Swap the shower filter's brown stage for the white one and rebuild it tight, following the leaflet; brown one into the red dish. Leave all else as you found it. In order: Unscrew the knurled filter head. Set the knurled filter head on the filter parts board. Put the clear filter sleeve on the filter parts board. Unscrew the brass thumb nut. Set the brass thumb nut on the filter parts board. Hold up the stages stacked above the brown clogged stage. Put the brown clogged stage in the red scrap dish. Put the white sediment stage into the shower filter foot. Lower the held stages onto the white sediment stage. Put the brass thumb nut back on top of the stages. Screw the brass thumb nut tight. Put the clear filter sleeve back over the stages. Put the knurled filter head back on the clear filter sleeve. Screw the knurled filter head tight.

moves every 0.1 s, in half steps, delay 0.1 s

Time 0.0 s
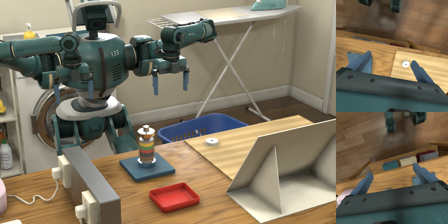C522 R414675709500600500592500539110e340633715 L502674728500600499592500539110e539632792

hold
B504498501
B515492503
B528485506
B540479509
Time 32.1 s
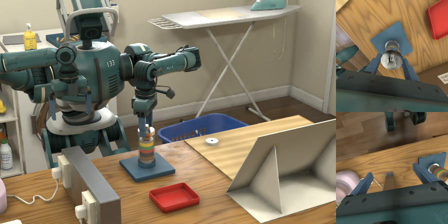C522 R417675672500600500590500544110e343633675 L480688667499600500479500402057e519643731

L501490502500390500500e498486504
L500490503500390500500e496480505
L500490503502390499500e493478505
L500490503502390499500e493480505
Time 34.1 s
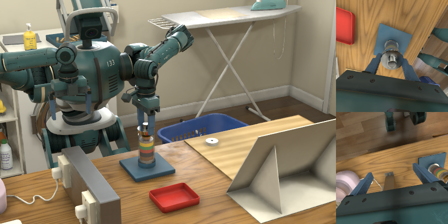C522 R417675672500600500590500544110e343633675 L480686667499600500448500585057e511625735

hold
L503478500
L510458503500502500500
L535466514500512500500
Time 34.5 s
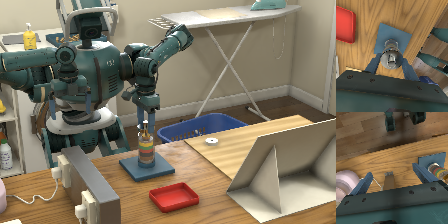C522 R417675672500600500590500544110e343633675 L480683667499600500448500585057e511624736

L563488526500524500500e539496534
L579506532500532500500e552504542
L587516536500536500500e558514544
L590526537500536500500e558522544
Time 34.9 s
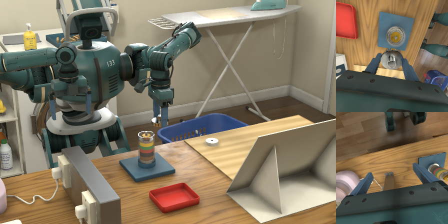C522 R417675672500600500590500544110e343633675 L494682673500600499466501594057e518624743

L590530537500536500500e556526544
L589534535502536499500e550528543
L587534536502536499500e545528542
L587536536500536500500e543530543
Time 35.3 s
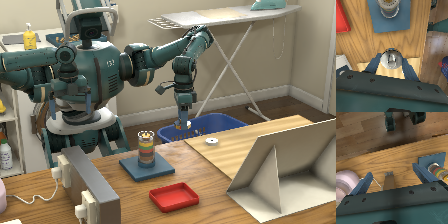C522 R417675672500600500590500544110e343633675 L514689681500600499493501600057e531629753

L589536535500536500500e538530544
L587536536500536500500
L587536536500536500500
L587534536502536499500
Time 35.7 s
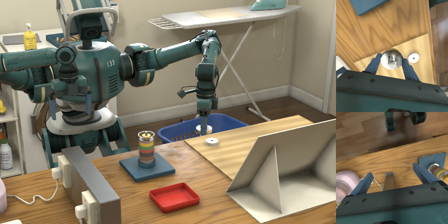C522 R417675672500600500590500544110e343633675 L533697689499600499520501598057e540636762

L587534536502536499500
L586536535500536500500e518524532
L585538533500536500500
L569542527500534500500
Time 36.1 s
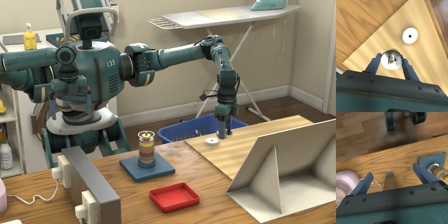C522 R417675672500600500590500544110e343633675 L553705696499600499546501589057e545643770

L549552521500534500500
L525556511500528500500
L508552504500520500500
L500538500500512500500
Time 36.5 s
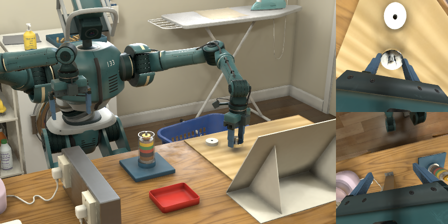C522 R417675672500600500590500544110e343633675 L562717700499600500565501576057e547650773

L499522498
L500510500
hold
hold
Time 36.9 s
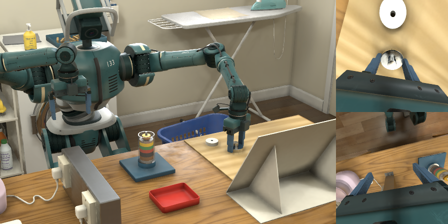C522 R417675672500600500590500544110e343633675 L562720700499600499568501573057e548652773

L500506500502498499519
hold
hold
L498502501
hold
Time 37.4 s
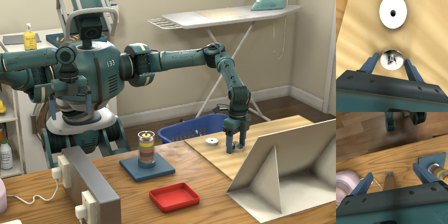C522 R417675672500600500590500544110e343633675 L562721700500600499567501574076e548652772

hold
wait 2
L500478500500510500500e497486500
L497454500500518500500e497478502
L488436494500524500500e496476501
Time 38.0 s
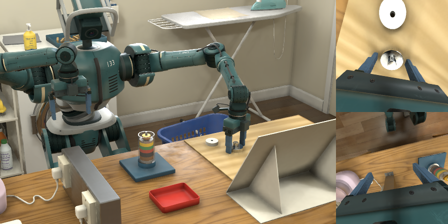C522 R417675672500600500590500544110e343633675 L562719700500600499569501572076e548651773

L476432490500530500500e493474497
L451442479500534500500
L428454471500536500500
L417462466501536502500
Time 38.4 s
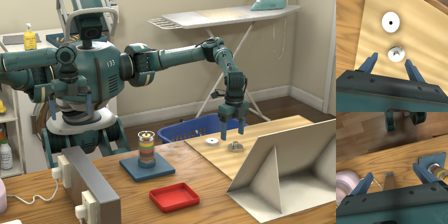C522 R417675672500600500590500544110e343633675 L556706698500600499583501555076e546646772

L416464464501534502500e483476466
L417464466500534500500e479472463
L417464466500534500500e478476462
L414464465500536500500e475478459
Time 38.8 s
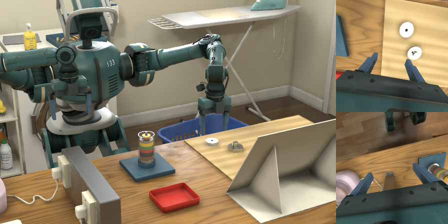C522 R417675672500600500590500544110e343633675 L538697690500600500595500531076e543641765

L417464466500536500500e473478458
L417464466500536500500e469480456
L417464466500534503500e465480454
L417464466500534503500
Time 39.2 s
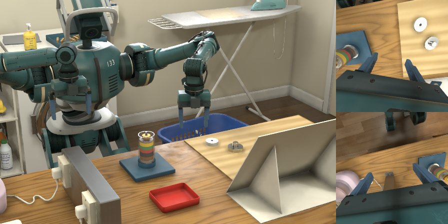C522 R417675672500600500590500544110e343633675 L519689683501600500600499504076e536636756

L416468464500534500500
L414478465500534500500
L414488465500536500500e455492451
L414500465498534501500e452496450
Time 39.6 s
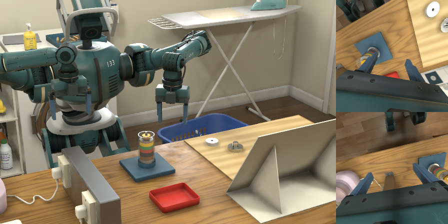C522 R417675672500600500590500544110e343633675 L500682675500600500597500477076e527633745

L417510466498532501500e452502453
L431512473500528500500
L452508480500520500500
L476504490
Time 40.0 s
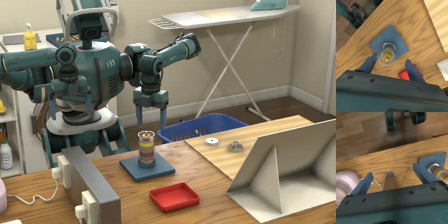C522 R417675672500600500590500544110e343633675 L483684668500600500589500454076e517633735

hold
hold
hold
hold
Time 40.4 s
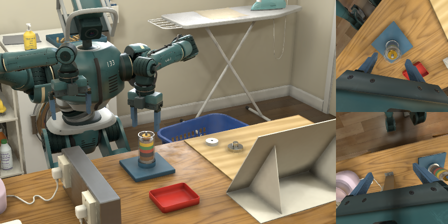C522 R417675672500600500590500544110e343633675 L479684667500600500587500451076e515633733

hold
L501516502500502500500
L503532500
L502540499
L502540499
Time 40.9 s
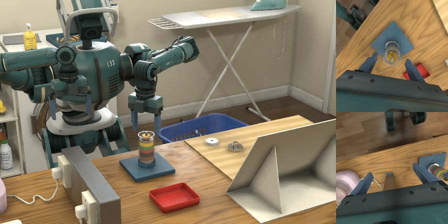C522 R417675672500600500590500544110e343633675 L480688667500600500587500450076e516635733

L500532500
L500520500
L500508500e501498502
Le500494503
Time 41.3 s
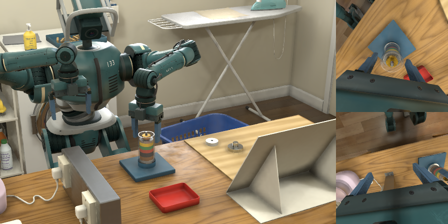C522 R417675672500600500590500544110e343633675 L480695667500600500587500450076e517638732

hold
L500500500500500500478
hold
hold
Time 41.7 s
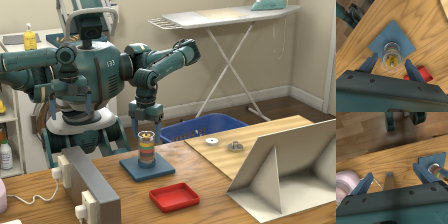C522 R417675672500600500590500544110e343633675 L480694667500600500587500450071e517637732

hold
hold
L500500500500500500496
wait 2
L500478500
L500452500
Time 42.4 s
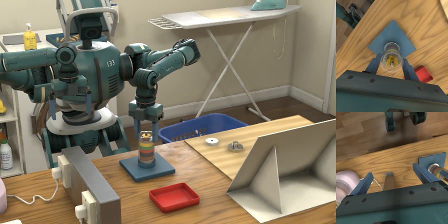C522 R417675672500600500590500544110e343633675 L480694667500600500587500450057e517637732

L500436500
L500430500
L502428499e482470506
L502428499e480468507
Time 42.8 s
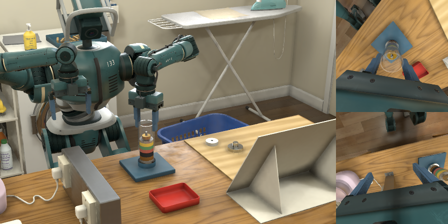C522 R417675672500600500590500544110e343633675 L480682667500600500587500450057e515633733

L504430502e483472507
L511436509500502500500e493476510
L533458526500512500500e520486525
L556484544501524502500e550498543
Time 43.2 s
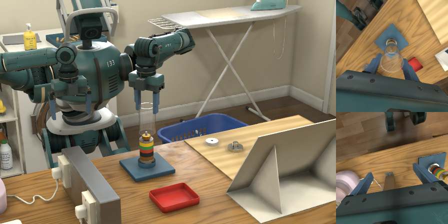C522 R417675672500600500590500544110e343633675 L481667668500600500586500450057e512627735

L572504557501532502500e568508557
L581516563500536500500e572516564
L582522564500536500500e570522568
L581524565502534499500e564526570
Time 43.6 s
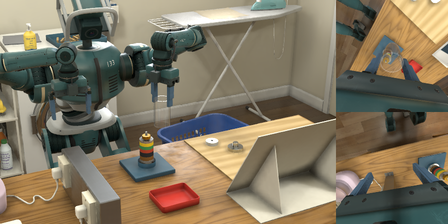C522 R417675672500600500590500544110e343633675 L496666679499600499573500432057e526628747

L581526565502534499500e559530569
L580528564501534502500e553534571
L580528564501534502500e545534574
L580526564500536500500
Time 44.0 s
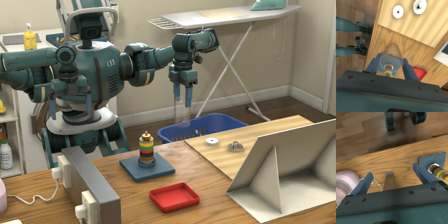C522 R417675672500600500590500544110e343633675 L514672694499600499553500415057e539635762

L580524564500536500500
L581526565502534499500
L580528564502534499500
L580526564500536500500e515532570
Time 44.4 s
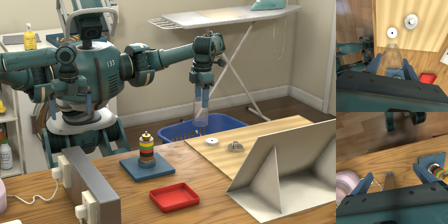C522 R417675672500600500590500544110e343633675 L531678708499600500528500404057e547643779

L578526562500534500500e510530569
L580526564500534500500e506532564
L580526564502536499500e503534559
L578528562502536499500e499530554
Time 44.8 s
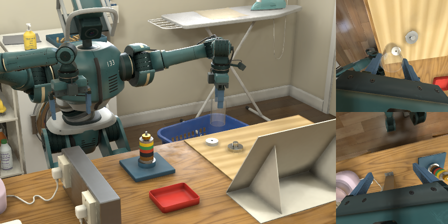C522 R417675672500600500590500544110e343633675 L549684722499600499502499400057e549651794

L567536553500534500500
L553546541500532500500
L529556524500528500500
L509556509500522500500
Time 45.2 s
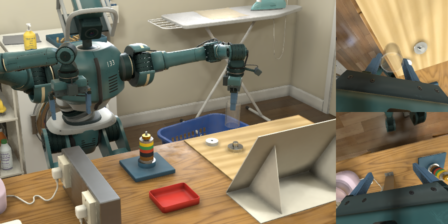C522 R417675672500600500590500544110e343633675 L564692733499600500476500403057e549657804

L501540502500512500500
L500524500
L499510498
hold
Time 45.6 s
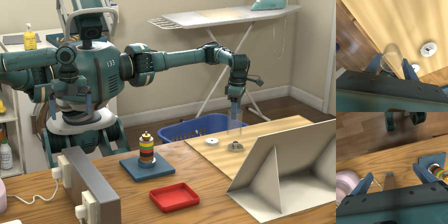C522 R417675672500600500590500544110e343633675 L565702734499600500466500406057e549660806

L500504500500500500500
hold
L500504500500500500519
hold
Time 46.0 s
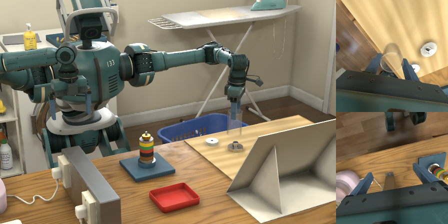C522 R417675672500600500590500544110e343633675 L565702734500600500466500406057e549660807

hold
hold
hold
hold
L499474498500508500500
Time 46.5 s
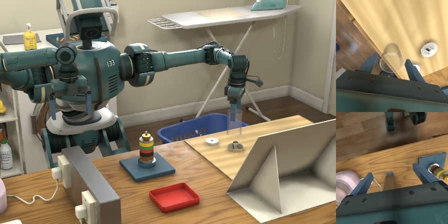C522 R417675672500600500590500544110e343633675 L565702734500600500466500406076e549660807

L497448495500518500471
L475442479500526500500
L451452462501532502500
L433468447501536502500e503472456
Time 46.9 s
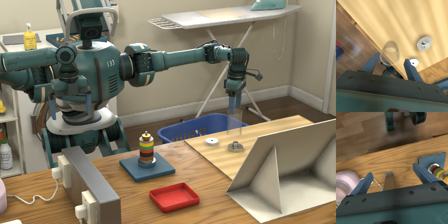C522 R417675672500600500590500544110e343633675 L563694732500600499455499411065e549658804

L423482437500536500500e502470447
L418486433500534500500e499468440
L415488433498534501500
L414488431498534501500
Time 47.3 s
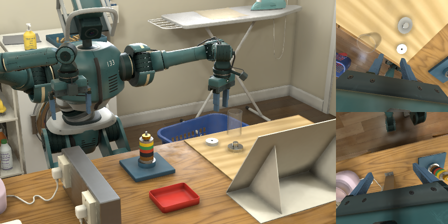C522 R417675672500600500590500544110e343633675 L547688719500600500433500426047e550651792

L415488433498534501500
L416488434500534500500e483472424
L415486433500534500500e476470421
L416486434500534503500e472476419
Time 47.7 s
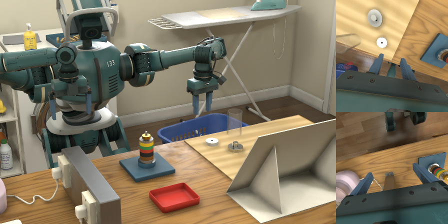C522 R417675672500600500590500544110e343633675 L528685705500600500416500446047e547646776

L416488434500534503500e468482420
L418488433498534501500e460482420
L417488431498536501500e455486419
L415492433498534501500e449488421
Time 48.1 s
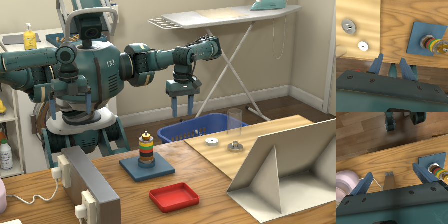C522 R417675672500600500590500544110e343633675 L509682690500600500405500470047e539641757

L416498434498534501500e443490423
L416506434500534500500
L420512436499534498500
L437512449497528500500
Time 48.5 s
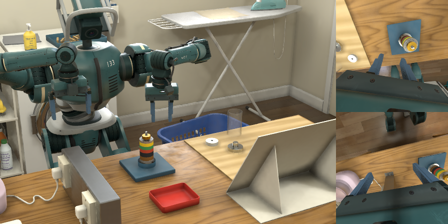C522 R417675672500600500590500544110e343633675 L491682675499600501400499497047e526639740

L452510463498520501500
L477504482
L494502495
hold
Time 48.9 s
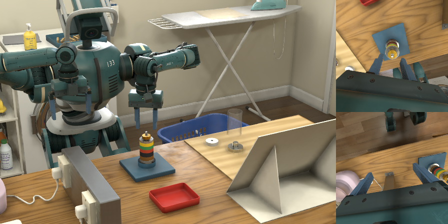C522 R417675672500600500590500544110e343633675 L480684667500600500401500512047e518641731

L500500500
hold
hold
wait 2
L500514500
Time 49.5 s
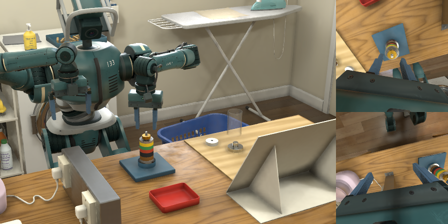C522 R417675672500600500590500544110e343633675 L480684667500600500401500512047e518641731

L499530498e504508499
L499536498e504510499
L500534500e504512499
L500526500
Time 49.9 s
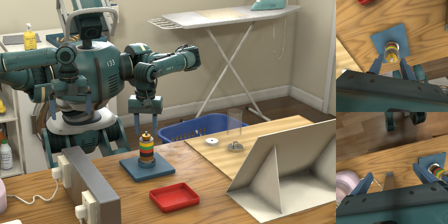C522 R417675672500600500590500544110e343633675 L480690667500600500401500512047e518643731

L500518500
hold
hold
L500500500500502500475
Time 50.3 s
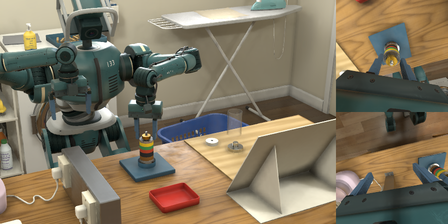C522 R417675672500600500590500544110e343633675 L480693667500600500401500512047e519644730

hold
L500500500500500500500
hold
hold
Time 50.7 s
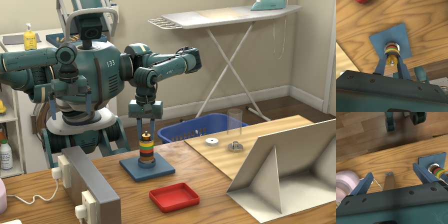C522 R417675672500600500590500544110e343633675 L480693667500600500401500512029e519645730

hold
hold
L498500501500500500490
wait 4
L500500500500454500500
L500500500500408500500e498490501
L498500501500392500500
L498500501502392499500e495482503
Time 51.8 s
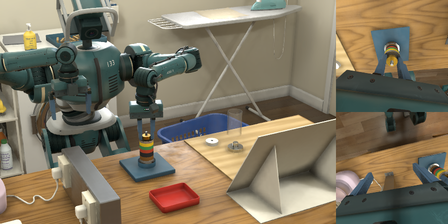C522 R417675672500600500590500544110e343633675 L480693667499600500402499478029e519644731

L498500501502390499500
L497500500500392497500
L497500500502392499500e491482501
L497500500502392499500
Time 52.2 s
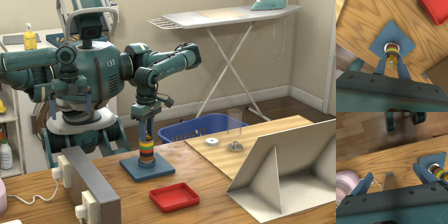C522 R417675672500600500590500544110e343633675 L480693667500600499450499413029e518641731

L497500500502390499500
L497500500502392499500e490482503
L496500498500390500500
L496500498500392500500e487478502
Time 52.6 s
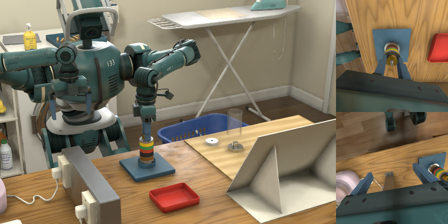C522 R417675672500600500590500544110e343633675 L480693667500600500530500405029e517637732

L498500497500392500500
L498500497500390500500
L498500497500390500500e487480502
L498500497499390498500
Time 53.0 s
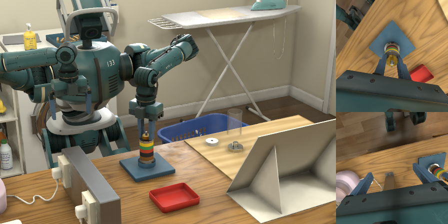C522 R417675672500600500590500544110e343633675 L480693667500600500590500457029e515633733

L499500496499392498500e482476503
L499500496500392500500
L499500496500390497500
L500500497500390497500e480478502
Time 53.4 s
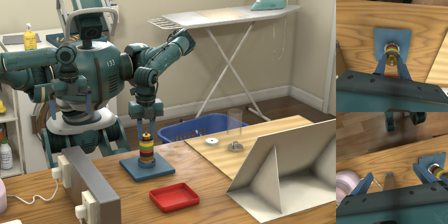C522 R417675672500600500590500544110e343633675 L480693667499600500593501537029e512628734

L502500496499390498500e487486502
L502500496500392497500
L502500496500390497500e499500498
L503500498500390497500
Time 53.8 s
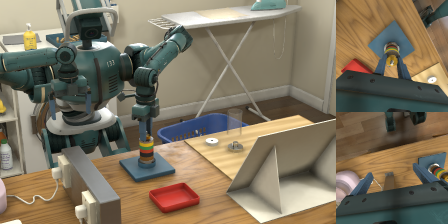C522 R417675672500600500590500544110e343634675 L479693667499600500535500594029e509625734

L502500499499392498500e500500500
L502500499500400497500
L502500499502438499500
L502500499500478500500
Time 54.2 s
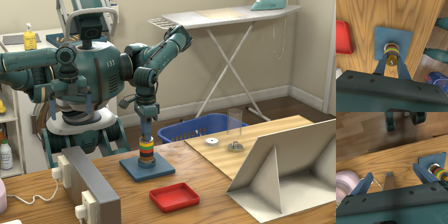C522 R417675672500600500590500544110e343633675 L479693667500600500457500590029e509625734

hold
hold
L502500499500546500510
L502500499500592500500e515516497
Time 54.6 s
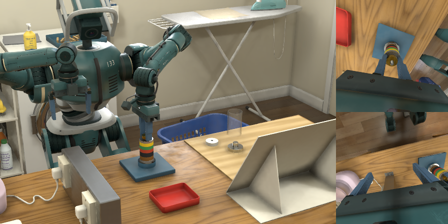C522 R417675672500600500590500544110e343633675 L479693667500600500448500586029e509625734

L502500499500610500500
L498500501501612502500
L500500500501610502500e515522497
L500500500498608501500
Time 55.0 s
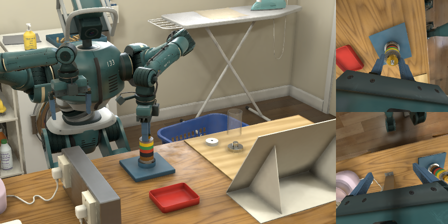C522 R417675672500600500590500544110e343633675 L480693667500600500522500598039e512629733

L500500500498610501500e513518498
L500500500501610502500
L500500500500610500500e508518494
L500502500500610500500
